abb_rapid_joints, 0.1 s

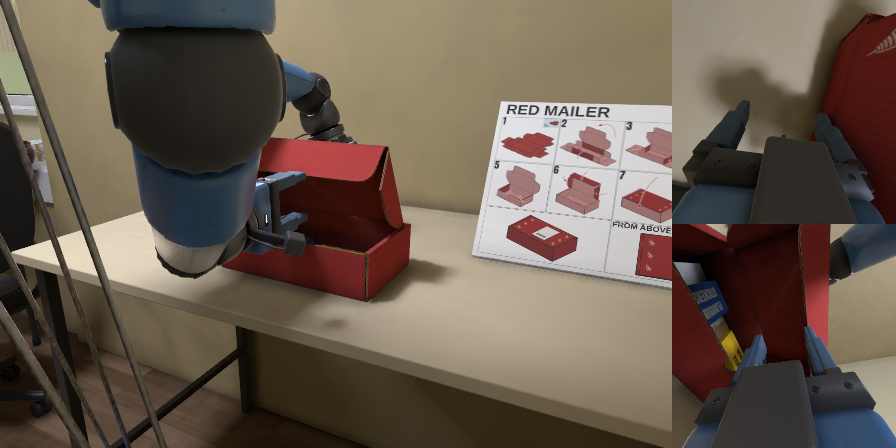R joints -55 -8 70 -114 -57 36, 443 0 135, 100 8 3, -3 0 100, 56. L joints -14 37 37 19 -60 -78, 642 16 76, 17 -33 -93, -98 -13 -13, 94. Torso joints 794. Base. Camera -130 -459 325, 79 53 -30, 56 -83 0
T_ROB_R: MoveAbsJ [-54.7,-8.4,69.6,-113.6,-57.1,36.4], vmax, fine, tool0;
T_ROB_R: g_MoveTo 56.1;
T_ROB_L: MoveAbsJ [-13.6,36.8,36.5,18.9,-60.2,-77.9], vmax, fine, tool0;
T_ROB_L: g_MoveTo 93.8;
Set_torso [794.1];
Set_base [0.0,0.0,0.0];

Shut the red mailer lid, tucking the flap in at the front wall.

T_ROB_R: MoveAbsJ [-55.0,-10.2,74.8,-104.5,-52.8,28.6], vmax, fine, tool0;
T_ROB_R: g_MoveTo 55.8;
T_ROB_L: MoveAbsJ [-13.6,36.8,36.6,18.8,-60.3,-77.9], vmax, fine, tool0;
T_ROB_L: g_MoveTo 93.9;
Set_base [0.2,0.0,0.0];
